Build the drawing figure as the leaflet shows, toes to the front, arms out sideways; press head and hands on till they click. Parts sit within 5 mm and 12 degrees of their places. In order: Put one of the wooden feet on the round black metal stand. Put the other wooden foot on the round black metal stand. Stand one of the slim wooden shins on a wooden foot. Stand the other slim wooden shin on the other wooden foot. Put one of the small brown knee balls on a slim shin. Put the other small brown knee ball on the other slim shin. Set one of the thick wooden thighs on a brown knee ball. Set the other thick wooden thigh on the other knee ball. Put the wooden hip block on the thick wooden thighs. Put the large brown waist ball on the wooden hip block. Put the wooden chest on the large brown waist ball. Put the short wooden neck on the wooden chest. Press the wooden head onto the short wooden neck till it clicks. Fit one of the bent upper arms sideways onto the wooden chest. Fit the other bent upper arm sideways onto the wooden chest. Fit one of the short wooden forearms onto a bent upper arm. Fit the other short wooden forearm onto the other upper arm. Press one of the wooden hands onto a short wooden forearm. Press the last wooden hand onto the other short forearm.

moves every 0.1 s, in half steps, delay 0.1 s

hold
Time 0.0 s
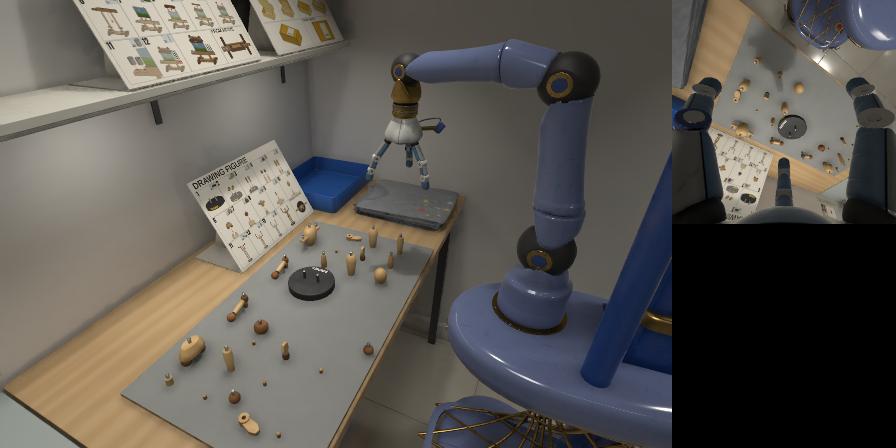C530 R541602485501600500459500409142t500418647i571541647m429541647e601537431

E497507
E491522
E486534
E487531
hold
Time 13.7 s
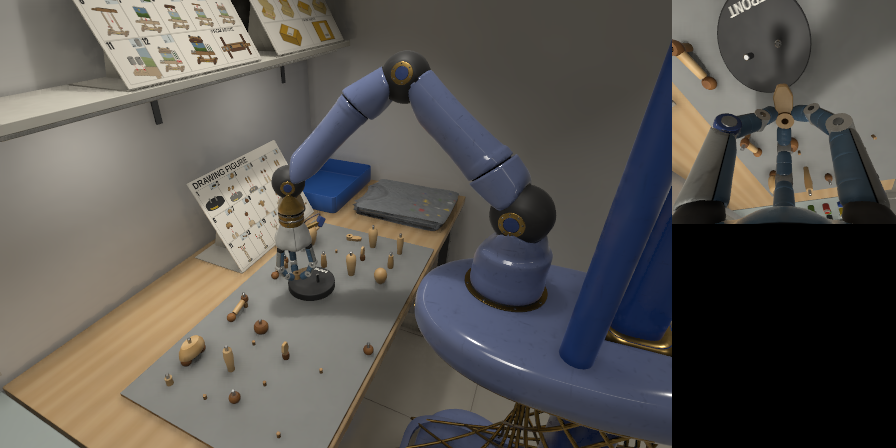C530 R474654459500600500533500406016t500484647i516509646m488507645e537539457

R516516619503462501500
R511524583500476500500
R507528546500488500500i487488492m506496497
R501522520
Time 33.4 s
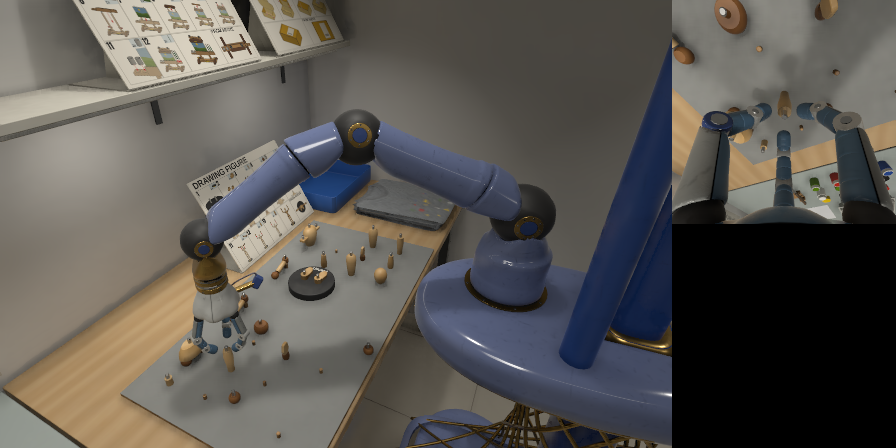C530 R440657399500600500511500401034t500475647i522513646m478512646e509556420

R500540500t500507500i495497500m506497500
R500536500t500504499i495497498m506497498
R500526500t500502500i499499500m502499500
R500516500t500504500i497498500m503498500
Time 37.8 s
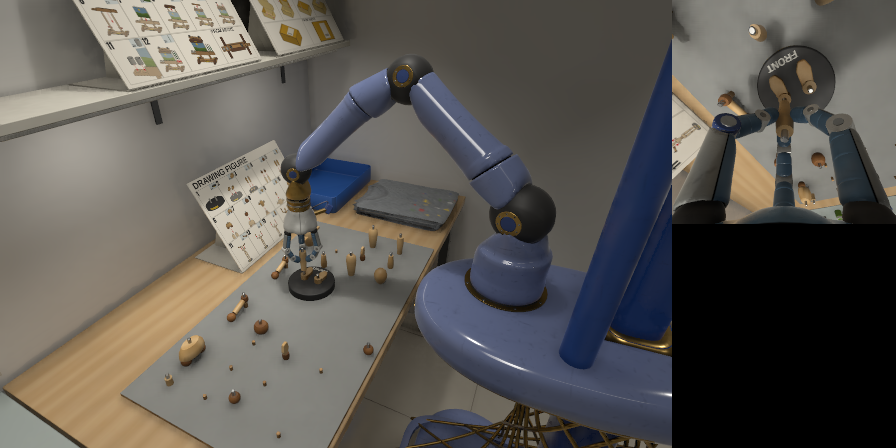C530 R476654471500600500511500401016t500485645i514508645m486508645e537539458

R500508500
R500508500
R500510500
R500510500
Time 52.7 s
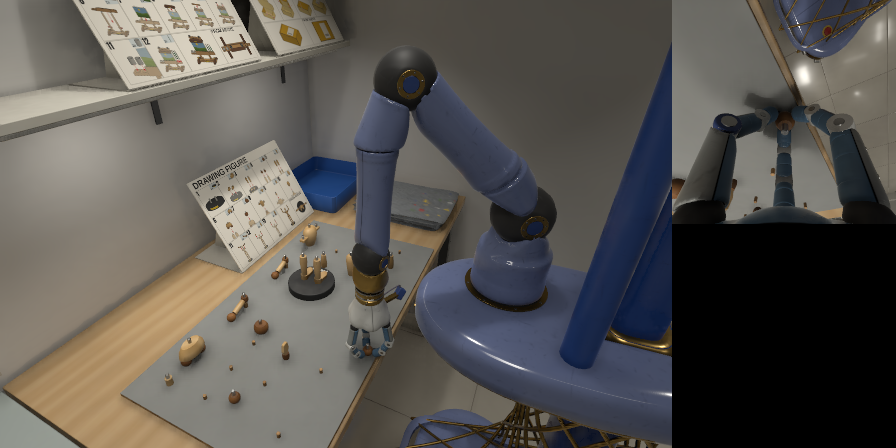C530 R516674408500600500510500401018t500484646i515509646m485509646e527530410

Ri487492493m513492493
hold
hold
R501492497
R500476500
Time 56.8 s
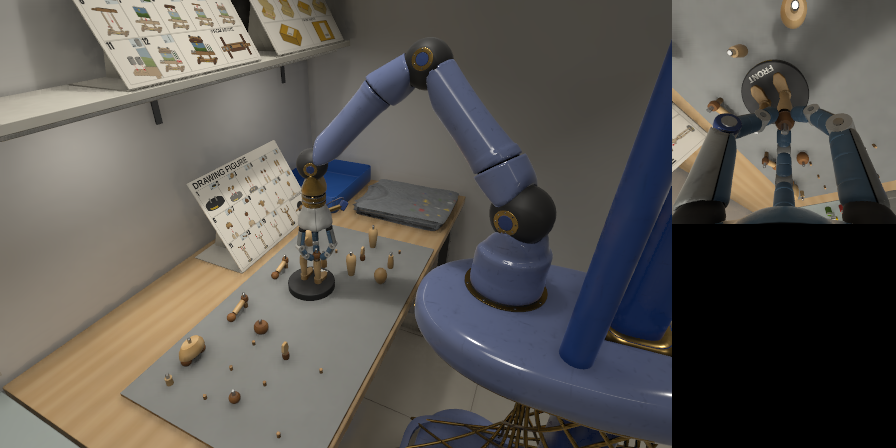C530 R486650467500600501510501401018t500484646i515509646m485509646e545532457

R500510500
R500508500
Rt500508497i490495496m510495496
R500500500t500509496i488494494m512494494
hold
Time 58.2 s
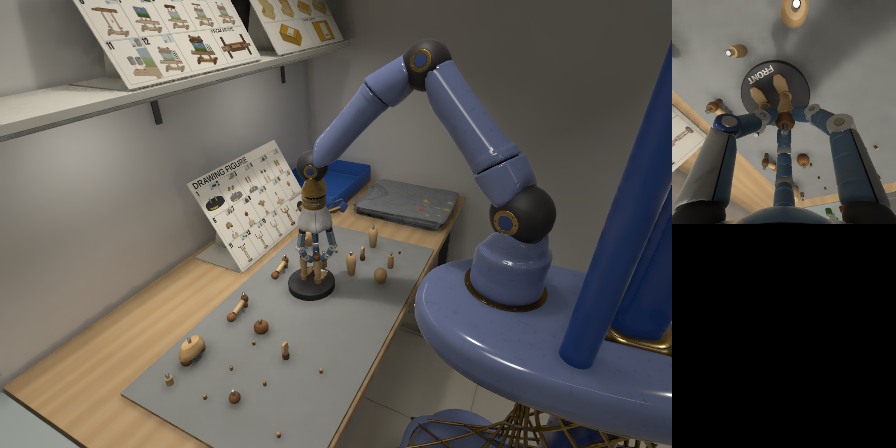C530 R486651467500600501511501401021t500483646i516510646m483510646e545532457

R500492500t500498500m498501500
R500486500t500491500i507504500m493504500
R500476500t500489501i508505501m492505501
R501454497t500491500i507504501
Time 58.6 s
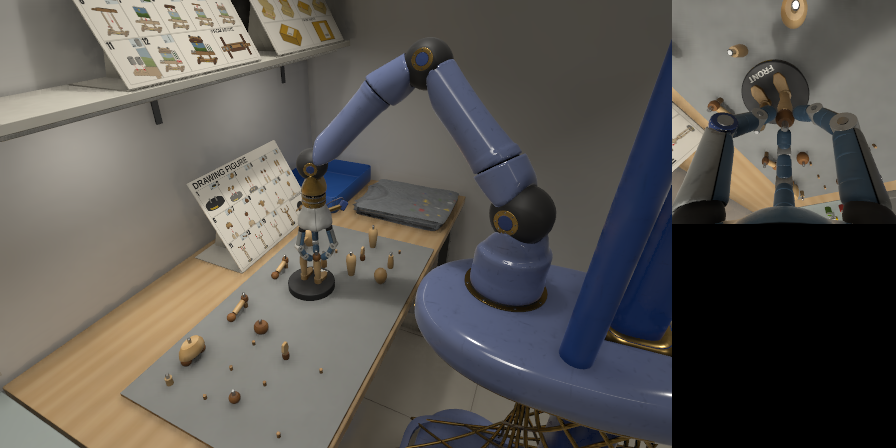C530 R486649467500600501511501401027t500479646i519511646m481511646e546532456

R497438490500502500500m496502500
R480442454500510500500t500498500
R462462416499520498500
R448494391499530498500
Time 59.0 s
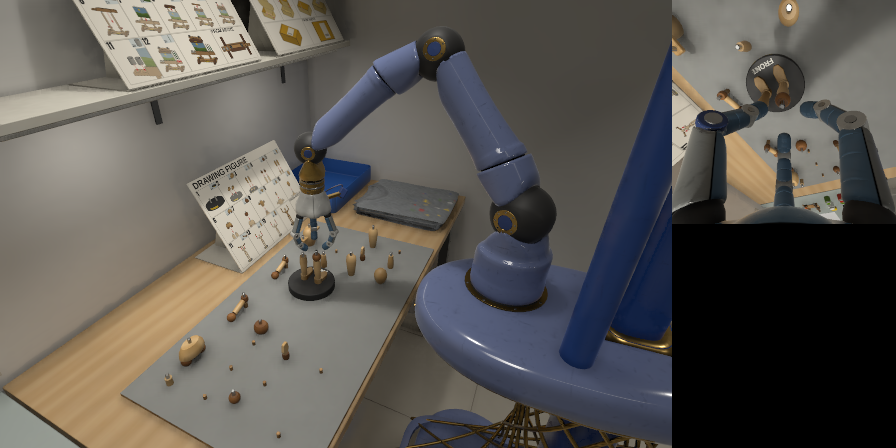C530 R483637460499600501506501400043t500470646i525515646m474515646e547526449

R446520383498538501500
R446534383498542501500
R446536383498544501500
R446538383498548501500
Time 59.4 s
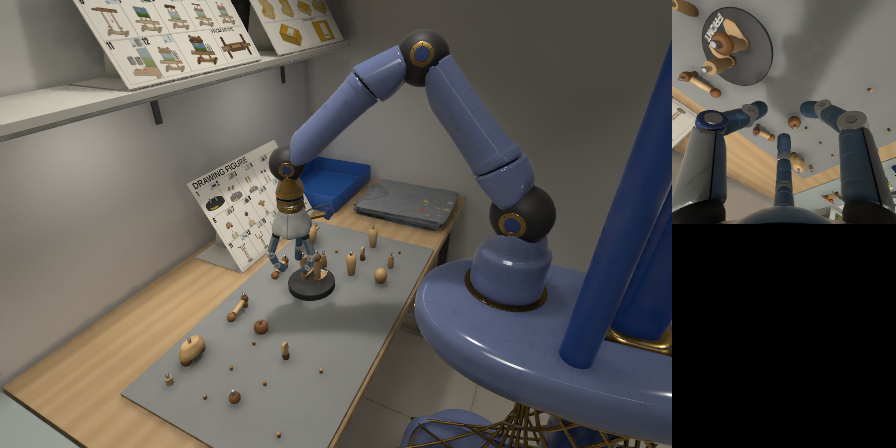C530 R473640440500600501482501402044t500470647i526515646m474515646e538528441

R449538384498550501500
R449536384498548501500
R448536383498546501500
R446538383498546501500
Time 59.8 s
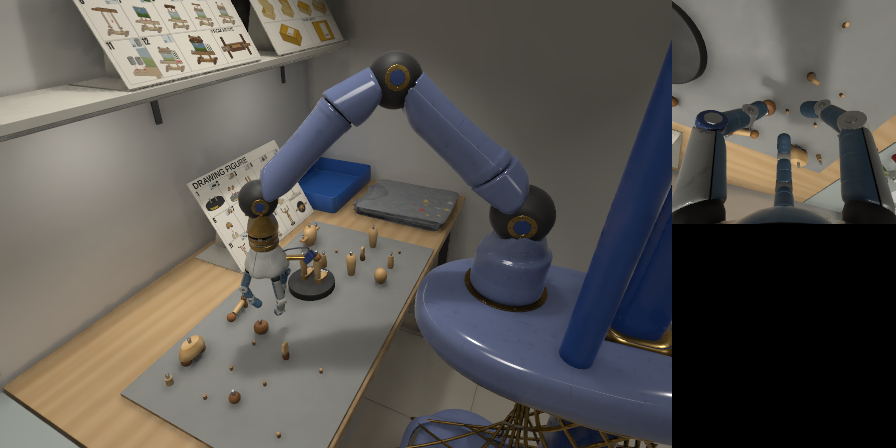C530 R462648415501600501449501414044t500470647i526515646m474515646e524535428

R447538385498542501500
R450542391499536503500
R455544399499530503500
R468542428499520503500
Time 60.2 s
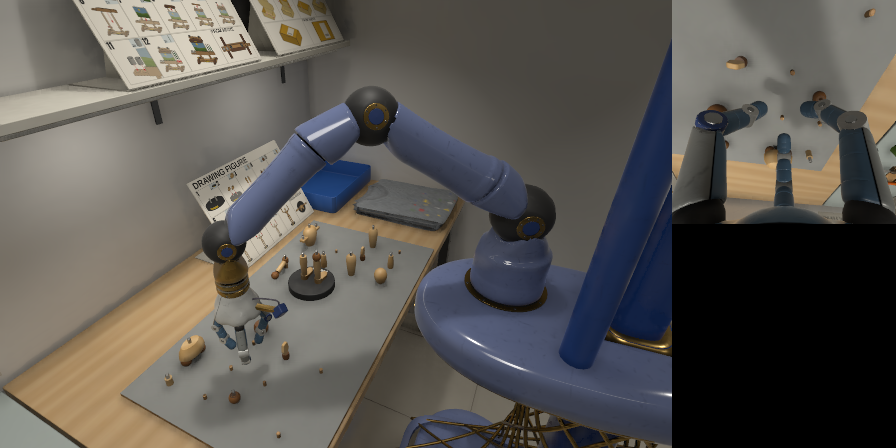C530 R450657392501600500426501433044t500470647i526515646m474515646e513547413

R482536462499510503500
R491522484
R497510495498502501500
R499504498
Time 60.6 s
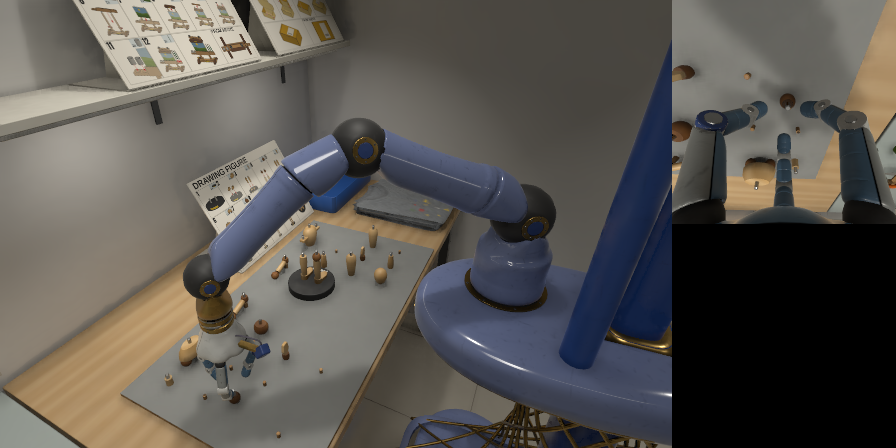C530 R446664381500600500419500441044t500470647i526515646m474515646e509556405

hold
hold
hold
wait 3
R503516496t500505500i495497500m504497500
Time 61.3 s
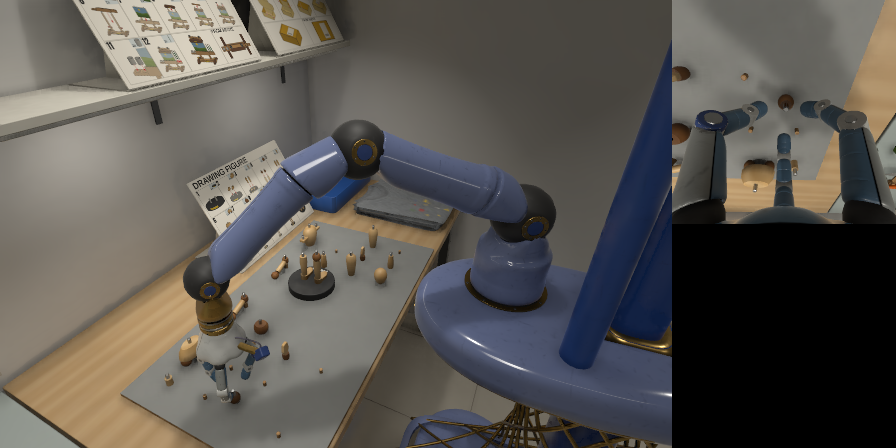C530 R446665381500600500419500441044t500470647i526515646m474515646e508556405

R503534494t500511500i491494500m509495500
R502542495t500512500i490494500m510494500
R502538499t500511500i491495500m510494500
R503528501t500503499i495498498m504498498
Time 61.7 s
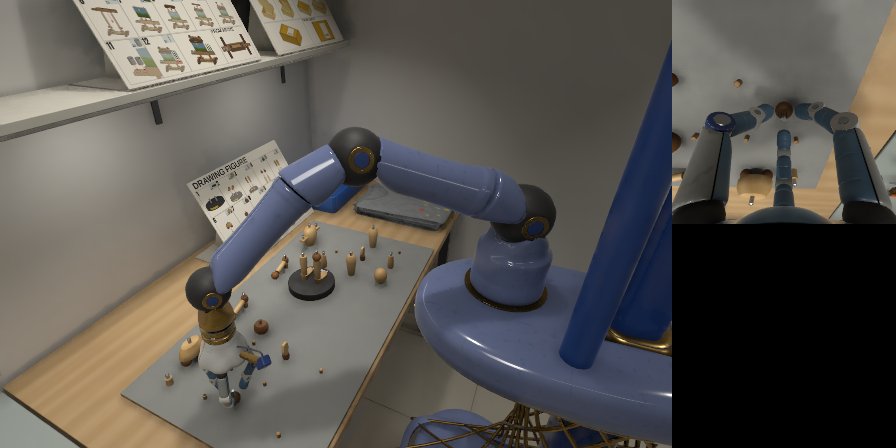C530 R446671380500600500419500441023t500481647i517510647m482510647e507561404

R502518499t500501500i499500500m501499500
Rt500503499i496497498m503498499
Rt500508497i491494496m509495497
Rt500512495i486491493m514492493
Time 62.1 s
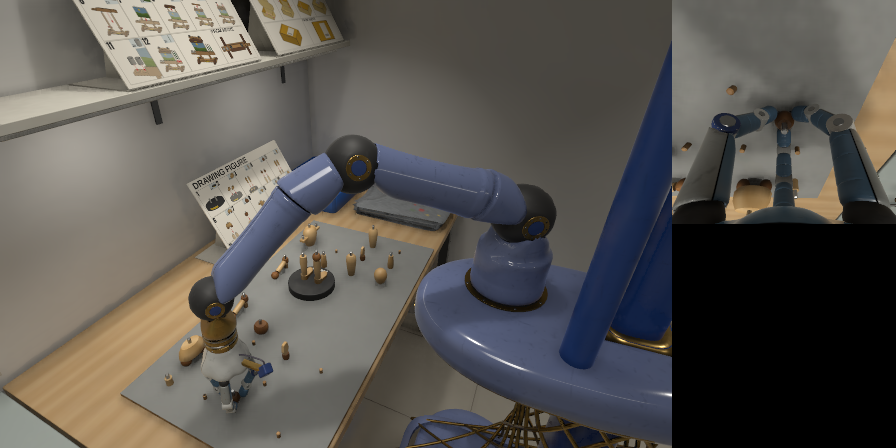C530 R446674380500600500419500441020t500483647i515509647m484509647e506562404

Rt500512495m514492493
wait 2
R500488500
R501472502
R504454512t500510495i489492494m511493494
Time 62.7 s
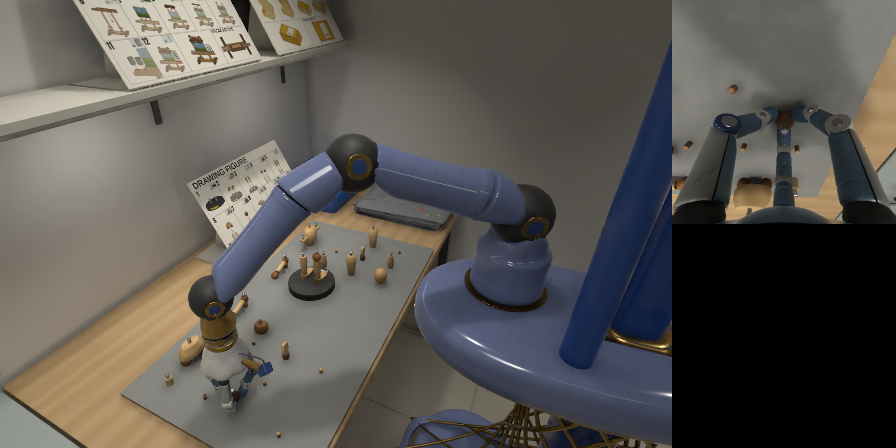C530 R446673380500600500419500441017t500484647i515509646m486508646e506561404

R508446528t500508496i491493495m509495495
R519444560
R530448593
R536456613t500510496i489493495m510494495
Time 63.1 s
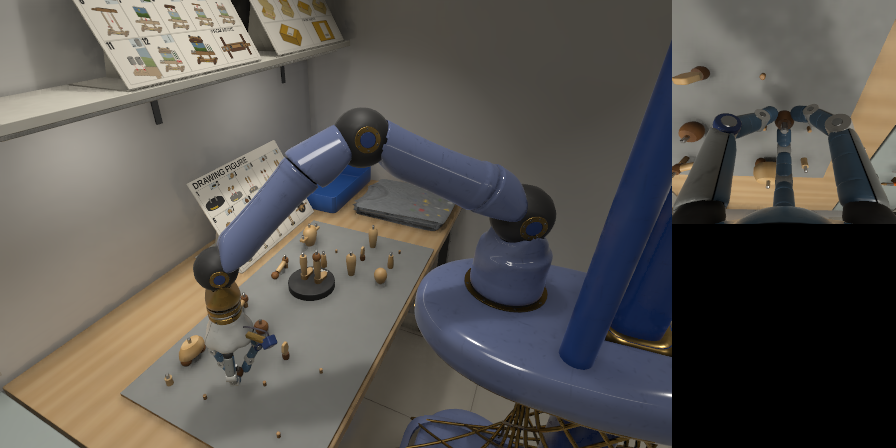C530 R449662388500600500419499441018t500483646i515509646m485508646e510552408

R537462619t500511495i488492493m511493494
R537466619t500512494i486491492m513492493
R538468618
R539468620502500499500t500512495
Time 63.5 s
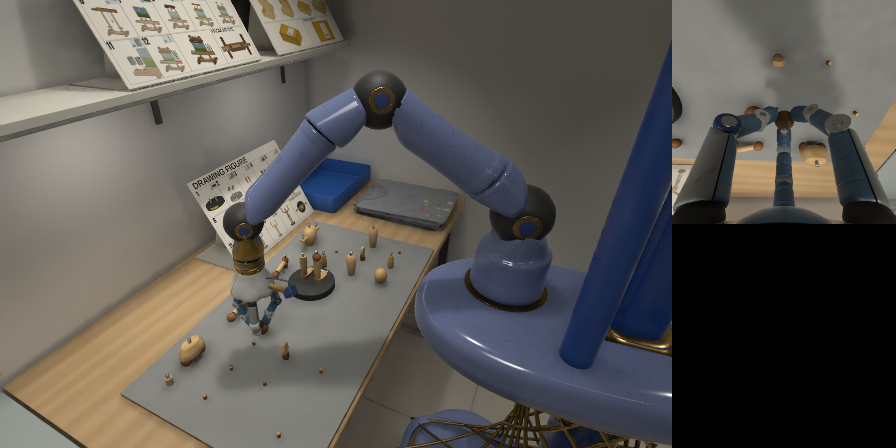C530 R457654413499600499419499441017t500484646i515509646m486508646e518541422

R538468621t500511495i487491493
R537468619t500510496i489492494m511493494
R538468618t500509496i490493495m509494495
R538466618
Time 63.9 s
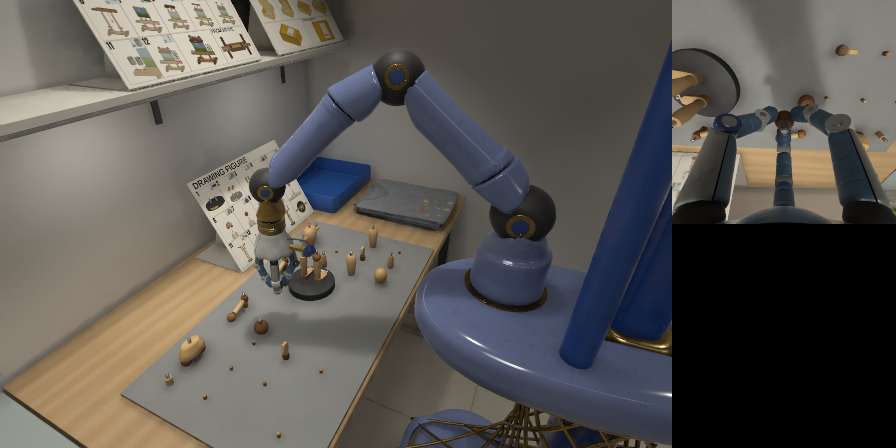C530 R465647438499600500419499441018t500484647i515509646m485508646e528534434

R539468620t500509496i491493495m509494496
R536476617
R534486609
R524502578502500499500
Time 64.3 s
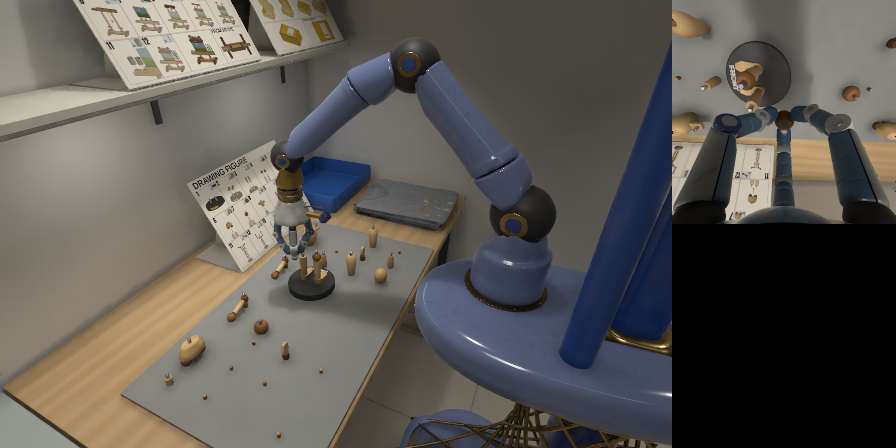C530 R474641465500600499419499441018t500483647i515509647m485508646e538531447

R514516543
R507518517
R502510508
hold
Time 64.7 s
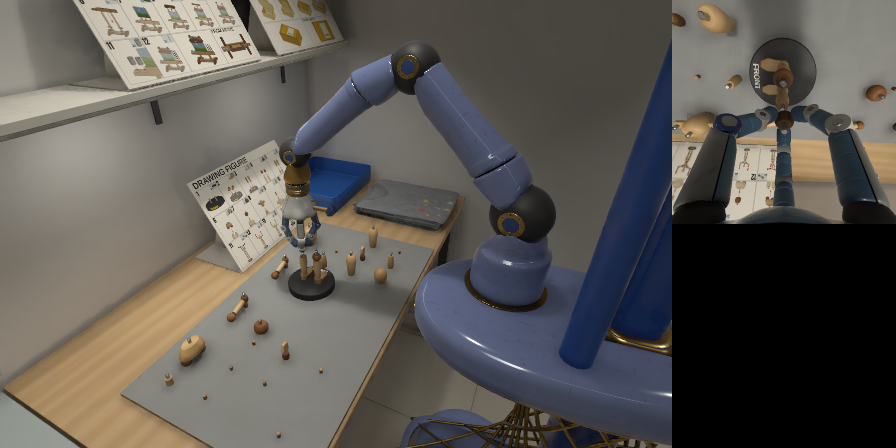C530 R476644471500600500419500441018t500483647i515509647m485508647e538533450

R500500500
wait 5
R500502500
R500506500
R501510502
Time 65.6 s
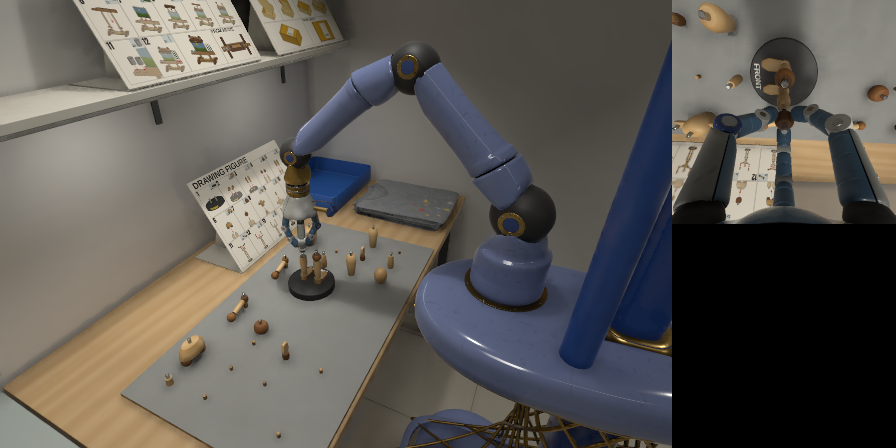C530 R476644471500600500419500441018t500483647i515509647m485508647e538533450

R503512501
R503510501
R500508500
R500508500
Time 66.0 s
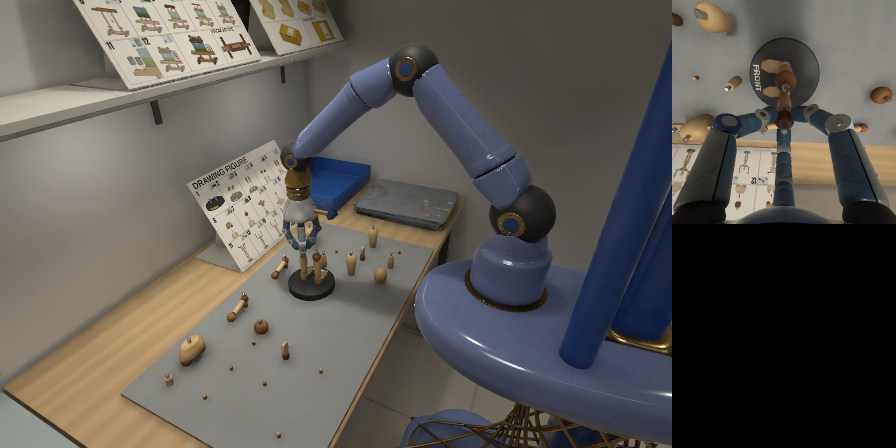C530 R476647471500600500419500441018t500483647i515509647m485508647e537534450

R500508500
R500508500
R500510500
R500510500
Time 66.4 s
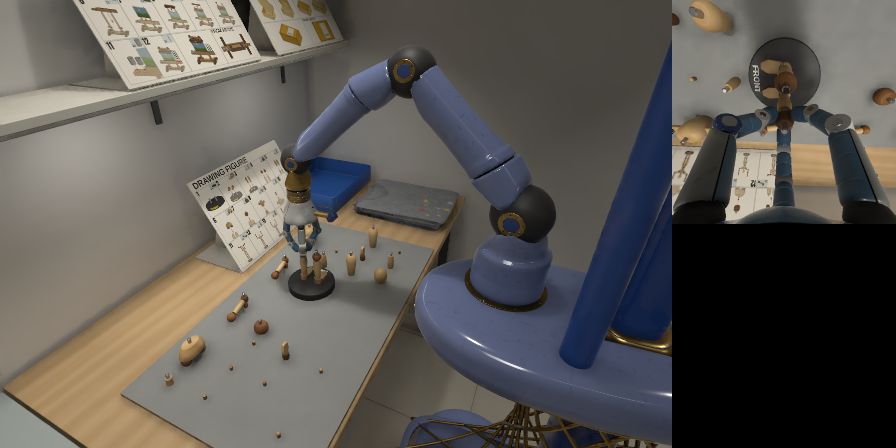C530 R476648471500600500419500441018t500483647i515509647m485508647e536535451

R500510500
R500510500i492492495
R500510500
hold
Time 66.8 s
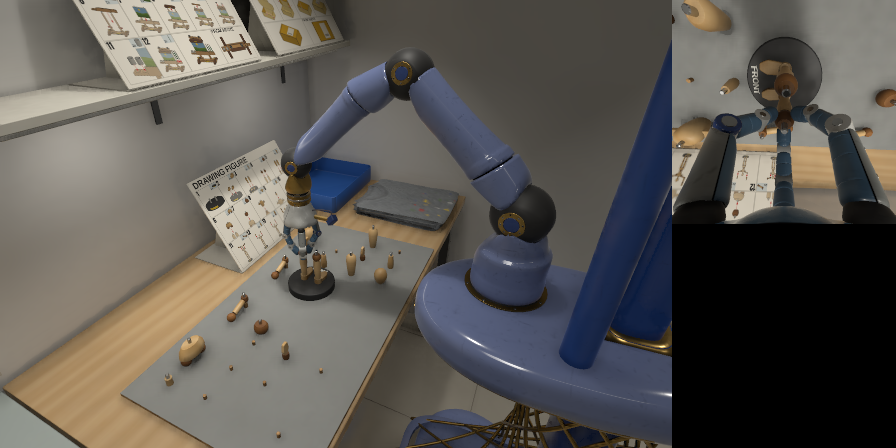C530 R476651471500600500419500441018t500483647i515509646m485508646e535536451

R500500500t500510496i490492495m511493494
Rt500511495i489491494m512492493
hold
Rm511492494
